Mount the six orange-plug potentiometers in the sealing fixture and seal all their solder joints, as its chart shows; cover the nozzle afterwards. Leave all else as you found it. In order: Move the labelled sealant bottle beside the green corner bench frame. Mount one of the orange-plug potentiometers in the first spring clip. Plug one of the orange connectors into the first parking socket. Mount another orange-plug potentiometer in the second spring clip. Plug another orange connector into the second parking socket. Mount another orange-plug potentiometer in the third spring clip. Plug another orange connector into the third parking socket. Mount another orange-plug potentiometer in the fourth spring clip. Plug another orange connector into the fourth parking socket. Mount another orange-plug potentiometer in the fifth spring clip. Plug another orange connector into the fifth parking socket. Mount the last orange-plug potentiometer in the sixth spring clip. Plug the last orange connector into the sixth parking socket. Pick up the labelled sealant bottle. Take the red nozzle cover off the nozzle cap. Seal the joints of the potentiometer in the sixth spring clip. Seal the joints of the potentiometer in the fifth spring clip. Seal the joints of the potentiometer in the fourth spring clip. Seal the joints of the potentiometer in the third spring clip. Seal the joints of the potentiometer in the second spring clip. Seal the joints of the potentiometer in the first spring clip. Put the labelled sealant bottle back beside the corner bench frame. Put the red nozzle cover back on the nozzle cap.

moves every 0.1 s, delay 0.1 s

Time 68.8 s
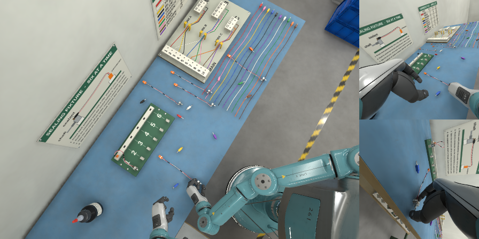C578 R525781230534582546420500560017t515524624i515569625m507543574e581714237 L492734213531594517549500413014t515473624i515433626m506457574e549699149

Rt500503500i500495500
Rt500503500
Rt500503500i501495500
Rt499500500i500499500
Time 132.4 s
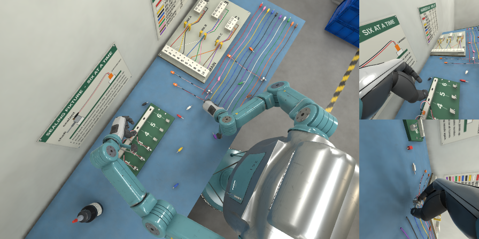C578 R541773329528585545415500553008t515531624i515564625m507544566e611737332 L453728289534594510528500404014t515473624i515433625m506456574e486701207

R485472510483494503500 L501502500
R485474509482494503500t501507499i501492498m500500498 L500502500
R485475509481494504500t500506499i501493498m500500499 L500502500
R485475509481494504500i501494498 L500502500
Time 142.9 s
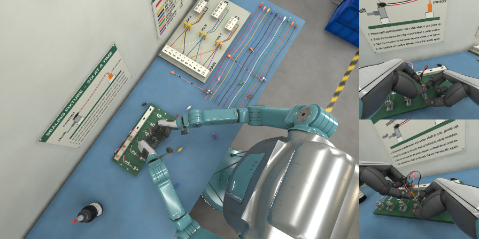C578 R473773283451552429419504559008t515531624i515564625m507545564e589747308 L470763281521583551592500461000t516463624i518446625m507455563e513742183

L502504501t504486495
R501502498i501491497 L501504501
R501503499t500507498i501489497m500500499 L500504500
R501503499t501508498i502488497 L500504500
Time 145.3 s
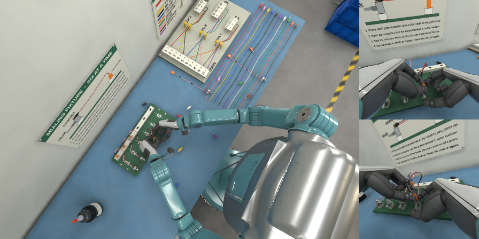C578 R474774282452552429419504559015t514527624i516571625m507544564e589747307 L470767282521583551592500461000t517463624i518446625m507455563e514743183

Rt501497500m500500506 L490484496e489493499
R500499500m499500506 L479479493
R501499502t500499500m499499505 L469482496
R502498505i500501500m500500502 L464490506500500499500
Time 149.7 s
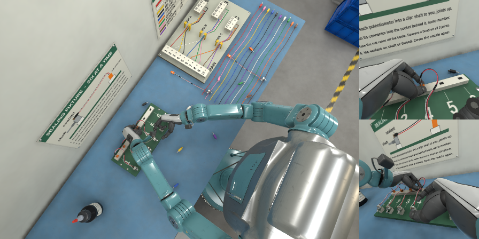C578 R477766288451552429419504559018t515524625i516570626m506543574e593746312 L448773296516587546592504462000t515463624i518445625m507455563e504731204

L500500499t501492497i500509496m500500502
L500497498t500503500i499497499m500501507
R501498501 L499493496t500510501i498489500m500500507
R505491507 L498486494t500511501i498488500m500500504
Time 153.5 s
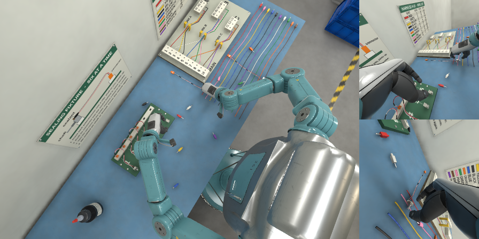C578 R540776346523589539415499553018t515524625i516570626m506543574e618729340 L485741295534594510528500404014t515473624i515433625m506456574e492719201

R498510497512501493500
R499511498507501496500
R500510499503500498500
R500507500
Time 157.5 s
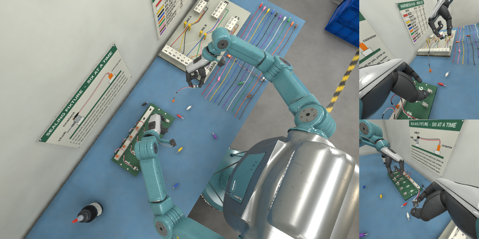C578 R518732335511580442401514500008t515530624i515562626m506545562e601718349 L485744295534594510528500404014t515473624i515433625m506456574e493720201

R499487461481494504500 L500501500
R498487462482494504500 L500502500
R498488464483494503500 L500502500
R498490469485495503500 L500502500
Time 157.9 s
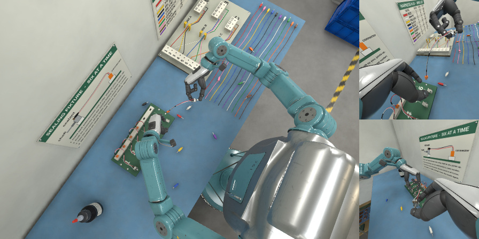C578 R518726318513563424401507489008t515530624i515562626m506545562e599724345 L485745295534594510528500404014t515473624i515433625m506456574e493720201

R499492475488496502500
R499494482491497502500 L500501500
R499496488494498501500
R500498494
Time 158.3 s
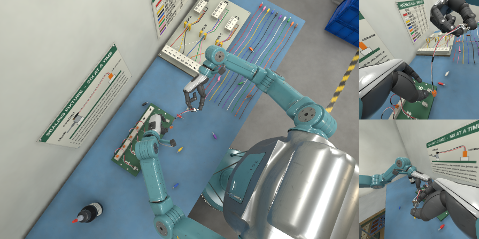C578 R517722308516550415402502482008t515530624i515562626m506545562e597729340 L485746295534594510528500404014t515473624i515433625m506456574e493720201

R500499497499500500500
hold
hold
hold
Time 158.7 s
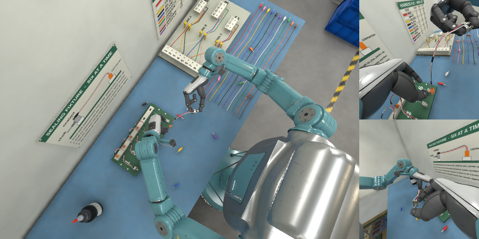C578 R517722307516549415402502482008t515530624i515562626m506545562e597729340 L485746295534594510528500404014t515473624i515433625m506456574e493720200

hold
hold
hold
hold
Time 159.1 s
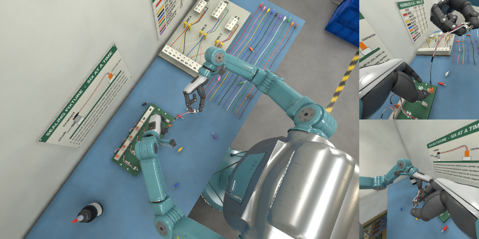C578 R517722307516549415402502482008t515530624i515562626m506545562e597729340 L485746295534594510528500404014t515473624i515433625m506456574e493720200

L504508500500498498500
L508516500499496497500
L511522499499496496500
L511522498500497497500
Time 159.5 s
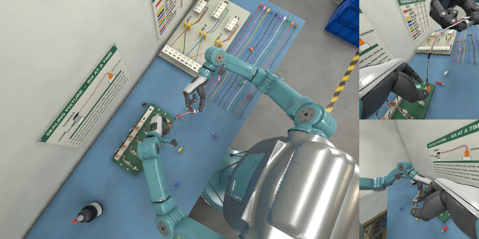C578 R517722307516549415402502482008t515530624i515562626m506545562e597729340 L487751295537592510532498405014t515473624i515433625m506456574e495724200

L509516496
L506507494500499500500
L503502495
L502501496
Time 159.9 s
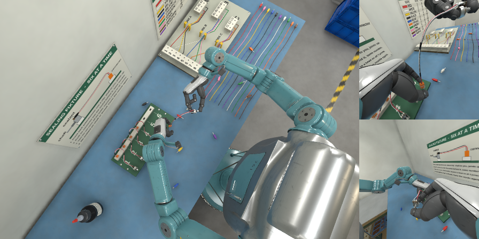C578 R517722307516549415402502482008t515530624i515562626m506545562e597729340 L490755293537592511534498406014t515473624i515433625m506456574e497727197

hold
hold
hold
hold
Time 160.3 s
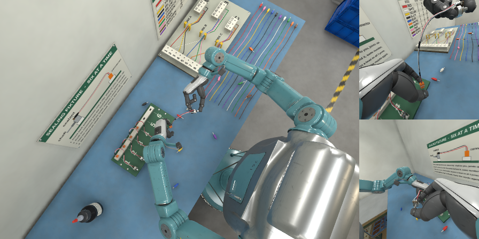C578 R517722307516549415402502482008t515530624i515562626m506545562e597729340 L490755293537592511534498406014t515473624i515433625m506456574e497727196

hold
L500501502497500501500t500495500i500505500
L500501504496500502500
L500501505497500502500t500495500i500505500
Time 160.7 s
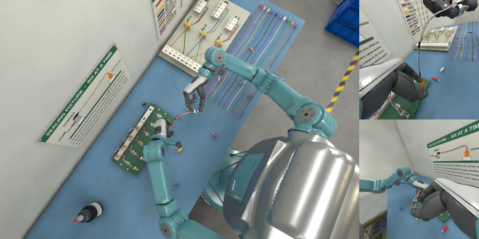C578 R517722307516549415402502482008t515530624i515562626m506545562e597729340 L490756293536593508534495406009t515470624i515436625m506456574e497726198

L499501504t500495500i500505500
R500500500 L499500503t500496500i501505500
L499500502t500496500i501505500
L500500502t500495500i501505500
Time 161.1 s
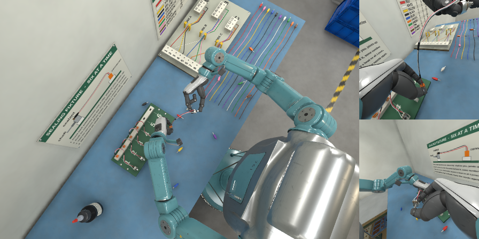C578 R517722307516549415402502482008t515530624i515562626m506545562e597729340 L490756295535593507534495406002t515466624i516441626m506456574e497725199

Lt500495500i500505500
Lt500499499i500502499
Lt501496498i501505498m500500499
Lt501492497i501508497m500500497
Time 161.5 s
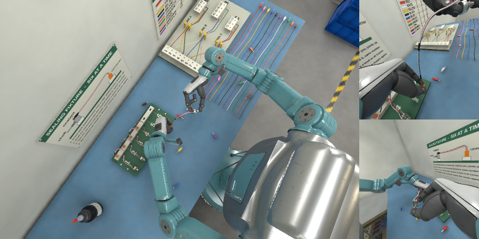C578 R517722307516549415402502482008t515530624i515562626m506545562e597729340 L490756295535593507534495406000t515464624i516444625m506456574e497725200

hold
Lm500500497
Lm500500497
Lm500500497
R497504499500502500500 L497500499500498500500t501488496i502511496m500500497
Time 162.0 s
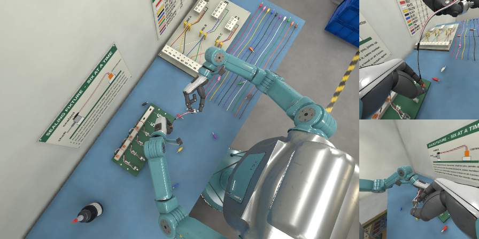C578 R517722307516549415402502482008t515530624i515562626m506545562e597729340 L490756295535593507534495406000t515463624i516445625m506456569e497725200

R491510497500506500500i503485495 L491499499501495499500t502485495i503514495m500500497
R483519495500511500500 L484498499503491499500m500500497
R475527492500516500500 L478498499504486499500i502514494m500500497
R470532491500519499500 L474497499504483499500m500500497
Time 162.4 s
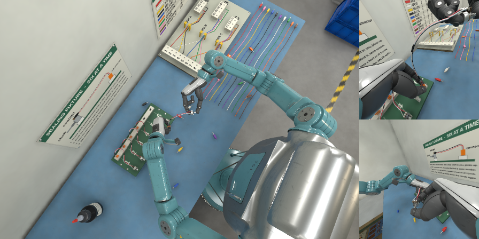C578 R512727306507549413400502493008t515530624i516562626m506545562e598733336 L485755295535593513543497410000t515462624i518445626m506456565e497726198

R469534490500520499500 L473496499504482498500
R469534490501520499500 L473497499505483498500
R469534489501520500500 L473498498505483499500
R469534489501521500500 L473497498505482499500
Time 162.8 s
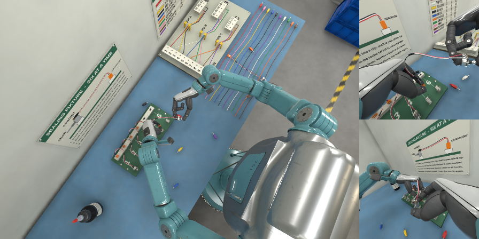C578 R498741301484550415402504521008t515530624i516562626m506545562e598740327 L474754295533590528564501423000t515462624i516445625m506456563e498728196

R469534489500521500500 L473496499505482499500
R469536489500520500500 L477499498504483499500
R470541489501519499500 L484502496504483499500
R477541492501515499500e492509474 L499508493503487499500
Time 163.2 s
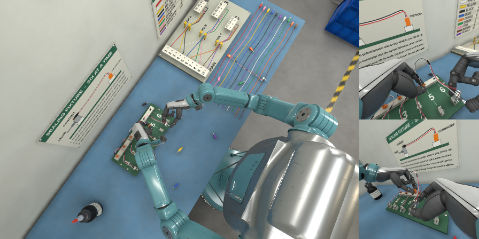C578 R484756297461550423412504547008t515530624i516562626m506545562e595746313 L463753294526588541581503442000t515462624i516445625m506456563e500730195

R488538495501509500500e497503490 L518515490502493500500
R496531500e500500498 L525516490
R500521501500501500500 L521512492
R500511500 L511507495
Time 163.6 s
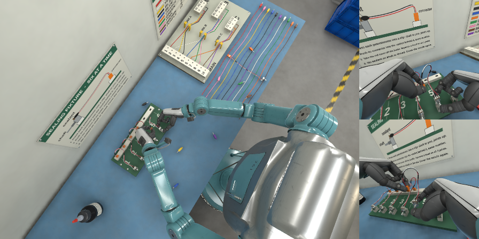C578 R479771295453550428418504557008t515530624i516562626m506545562e595747311 L470758291521586546586505450000t515462624i516445625m506456563e506736189

L505503498
hold
Rt503515496
hold
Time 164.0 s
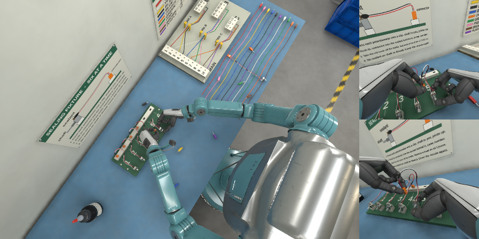C578 R479772295453550428418504557008t515530624i516562626m506545562e595747311 L472759290522586545586505450000t515462624i516445625m506456563e507737189

hold
R502500499500503497500 L503502502500498498500
R503500498500505495500e503503493 L507505503499495496500
L510507505
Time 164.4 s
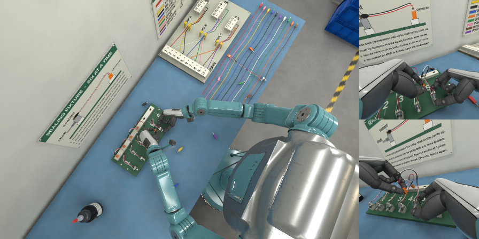C578 R480772295452551429419506559008t515530624i516562626m506545562e595748309 L472760290522586546587503451000t515462624i516445625m506456563e508738190

Re501499504 L510507506500498499500
R500501500 L507505504
L503502501
hold
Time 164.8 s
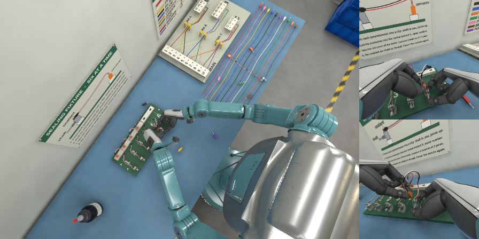C578 R480773295452552430421507560008t516530624i516562626m506545562e595747310 L476762292523586546589501454000t515462624i516445625m506456563e510739191

hold
L502502502e496498499
R501501499 L504503503e495497499
R502502499 L504504503e495497499
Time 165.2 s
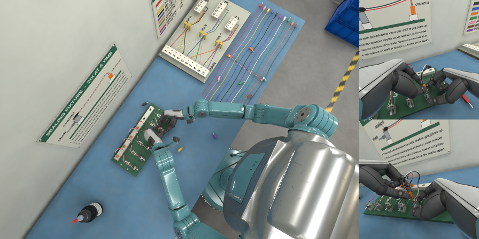C578 R480773295452552430420507560008t516530624i516562626m506545562e596748310 L476763293523586546589501454000t515462624i516445625m506456563e509738191

R502502499 L504504503e496497499
R502502499 L502504501
R502502498 L500504500
R501503498 L500504500
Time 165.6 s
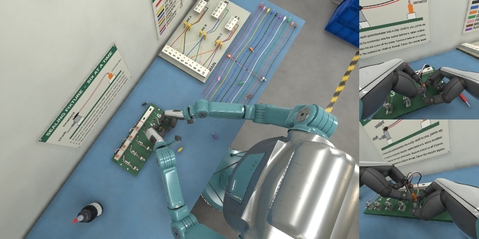C578 R480773295451552430421507560008t516531624i517563626m506545562e596748310 L478764294523586546589501454000t515462624i516445625m506456563e508738190

R501503499 L500504500
R501502499
hold
R501501499
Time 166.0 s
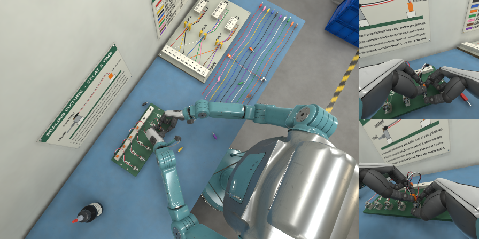C578 R481774295452552430421507560007t516532624i516563626m506545562e596748310 L477766294523586546589501454000t515462624i516445625m506456563e508738190

hold
hold
R500500500t502512496
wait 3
R500500500
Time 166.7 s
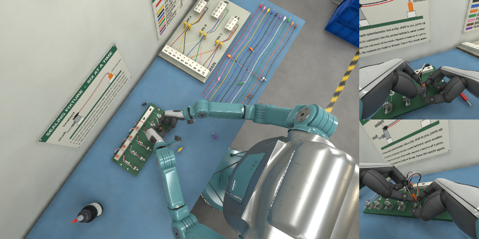C578 R480774295452552430420507560008t515531624i517563626m506545562e596748310 L477766293523586546589501454000t515462624i516445625m506456563e508738190

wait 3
Rt502509498i501488497 L501502500
Rt501503499i500497499
Rt500499500i500501500 L500503500
Rt500499500i500501500 L500504500
Rt500498500i500501500 L500505499
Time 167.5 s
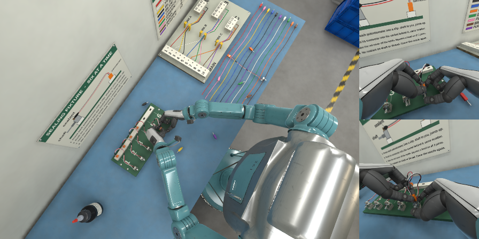C578 R481774295452552430420507560010t515530624i516565626m506545562e596748310 L477766293523586546589501454000t515462624i516445625m506456563e509738190

Rt500497500i500502500 L500504499
Rt500496500i500505499m500499502 L500504499
Rm500499506 L500505500
Rt500498500i499504499m500500507
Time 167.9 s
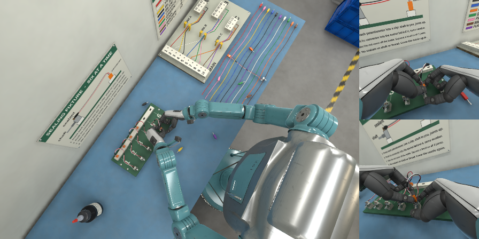C578 R481774295452552430420507560014t515527624i516568625m506544564e596748310 L478767293523586546589502454000t515463624i517445625m506456563e509738190

Rm500500506
Rm500500506
Rm500500502
Rm500500502
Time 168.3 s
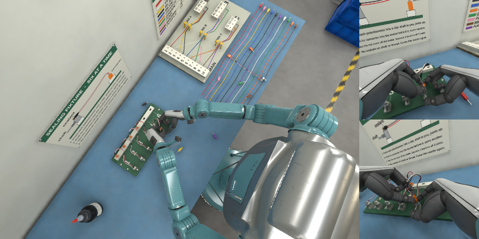C578 R481774295452552430421507560017t515525624i515571625m506544572e596748310 L478767293523586547589502454000t516463624i517445625m506456563e509738190

Rt500498500m500500502 L499500499
L497492498
R500500500i499500501 L489484496
R502500499 L478479493
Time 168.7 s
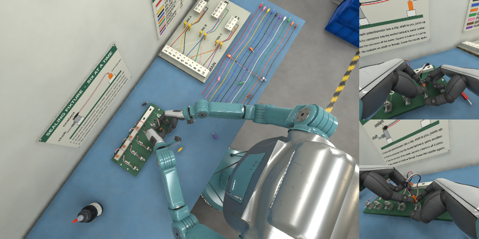C578 R480774295452552430420507560018t515524624i515571625m506544574e596748310 L477765293523586546589501454000t515463624i516445625m506456563e507737190

R503500501i500499501 L469484496
R504499504 L465491507
R505497508 L467500519
R506493510i500499499 L473508527
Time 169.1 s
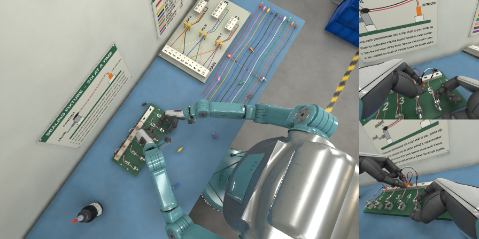C578 R482773296452552430421507560018t515524624i515570626m506544574e597747311 L464760293523586546589501454000t515463624i516445625m506456563e501731194

R507489510 L480514530
R506486508 L485518529
R504487505 L490519523
R502489502 L496517512
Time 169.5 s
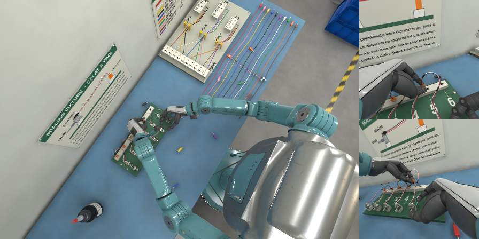C578 R484769300452552430421507560018t515524624i515569625m506544574e600747314 L455766305523586546589501454000t515463624i516445625m506456563e501725208

R500492500 L500512504
hold
hold
hold
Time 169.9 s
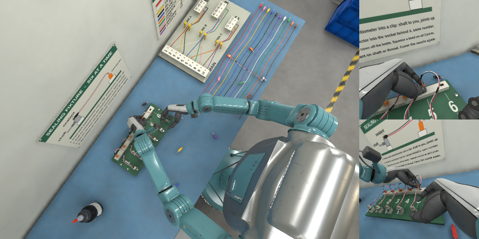C578 R484766300452552430421507560018t515524624i515570625m506544574e600747314 L455770307523586546589501454000t515463624i516445625m506456563e502725210

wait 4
L499500501
hold
L500500501
hold
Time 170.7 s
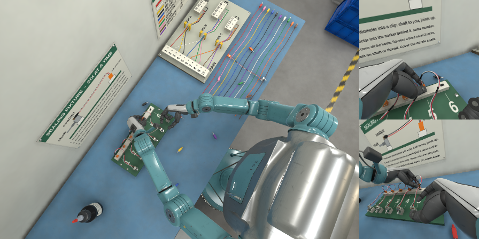C578 R484766300452552430420507560018t515524624i515570625m506544574e599747314 L455770307523586546589501454000t515463624i516445625m506456563e502725210

hold
L501501501499501502500
L501502502499502503500
L501503502499503504500
L501503502499502503500
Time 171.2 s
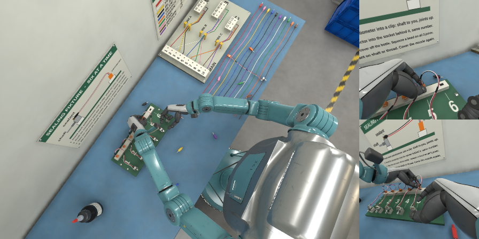C578 R484766300452552430420507560018t515524624i515570625m506544574e599747314 L455770308521587545588503452000t515463624i516445625m506456563e502725211

L501502501499501502500
hold
hold
L500501499
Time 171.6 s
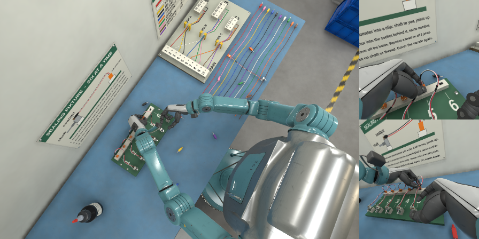C578 R484766300452552430420507560018t515524624i515570625m506544574e599747314 L455771308519588544587505451000t515463624i516445625m506456563e502725211

L499501499
L499501499
L500502500
hold
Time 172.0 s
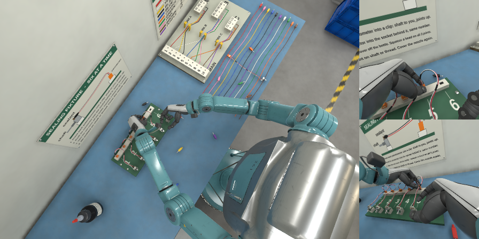C578 R484766300452552430420507560018t515524624i515570625m506544574e599747314 L455771308520588544587505451000t515463624i516445625m506456563e502725211

L500503500
L500503500
L500504500
L500505500
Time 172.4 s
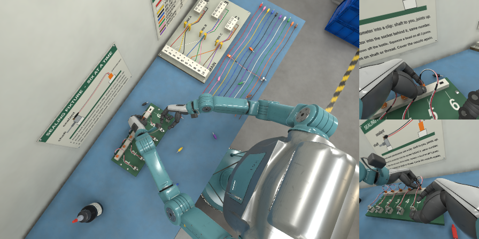C578 R484766300452552430420507560018t515524624i515570625m506544574e599747314 L455772308519588544587505451000t515462624i516445625m506456563e502725211

hold
L501505500
hold
hold
hold
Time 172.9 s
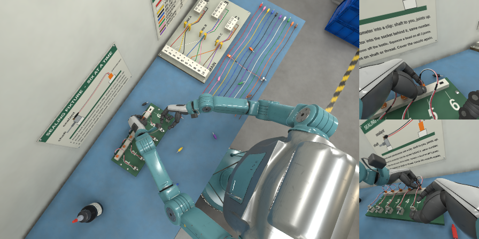C578 R484766300452552430420507560018t515524624i515570625m506544574e599747314 L455772308519588544587505451000t515463624i517445625m506456563e502725211

L501503500
L501501500
L501499500
L501499499
